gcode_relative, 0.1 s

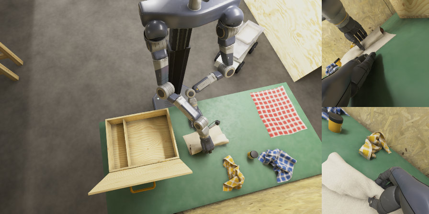R 640 9 871, 2 11 -99, 99 14 3, 16, tips 15 32 123, 20 62 125, 4 64 124, -13 62 122, -28 65 110. L 446 -12 805, 33 5 -94, -94 -6 -33, 30, tips 55 -103 75, 27 -144 97, 4 -153 101, -17 -145 98, -40 -123 85. Base. Camera 774 -347 2060, -38 9 -92, 23 97 0

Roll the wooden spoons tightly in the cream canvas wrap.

T1 G91 G1 X0.0 Y0.0 Z0.0 A0.0 B0.0 C0.0 S1.3
T1 M100 (thumb) -0.5 -2.1 0.6
T1 M100 (index) -0.1 1.6 0.2
T2 G91 G1 X0.0 Y0.0 Z0.0 A0.0 B0.0 C0.0 S15.3
